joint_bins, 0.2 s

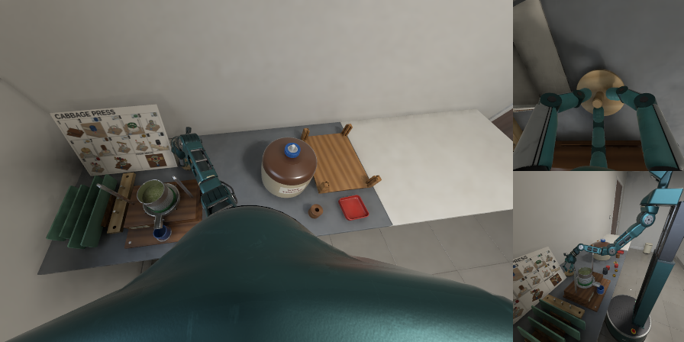R joints -23 35 64 24 -52 150, 608 277 39, 14 15 -98, -67 -71 -21, 27, tips 0 -21 152, 19 11 152, -18 11 152. Torso joints 671. Base. Camera 96 -7 749, 49 -6 -87, -11 -99 0

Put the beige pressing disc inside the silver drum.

128 128 128 128 128 128 33 128 130 128 127 128 128 130 127 128 128 128 128 128
